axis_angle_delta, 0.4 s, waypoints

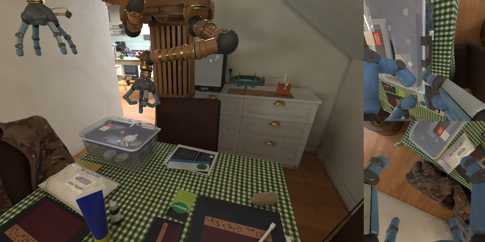R 766 -241 522, 5 5 -100, 98 -20 4, 195, tips 0 -110 179, 109 0 179, 0 109 179, -109 0 179. L 588 74 210, 39 -3 -92, -70 -66 -28, 15, tips 0 0 179, 34 0 132, 0 -34 132, -34 0 132. Camera 1386 584 572, -86 -29 -42, -32 95 -1

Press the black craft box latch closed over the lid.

right position: 0.0 0.0 0.0; rotation: 0.80 -0.60 0.01 0.1
left position: 3.6 1.2 6.4; rotation: 0.15 0.99 -0.02 4.0; gripper: 1.4; thumb: 0.0 -0.1 0.0; index: 0.0 0.0 0.0; middle: 0.0 0.0 0.1; ring: 0.0 0.0 0.0
